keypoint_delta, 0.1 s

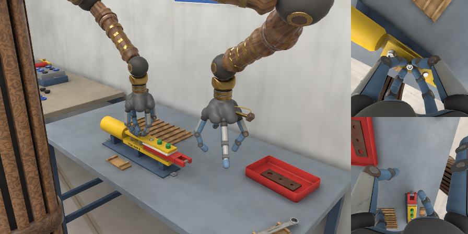R 151 535 1017, 0 100 1, -100 0 0, 79, tips 0 -50 179, 144 0 160, 0 49 179, -144 0 160. L -150 602 1294, 0 100 0, 81 0 59, 25, tips 0 22 178, 22 -1 178, 0 -22 178, -22 1 178. Base. Camera 735, 0 38 92, 100 0 0

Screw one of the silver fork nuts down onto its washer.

R500500500505500500496500500t500500500i503500497m500501500r497500497 L500500500487499517514499483t500500500i501501501m500499501r499500501 B500500500
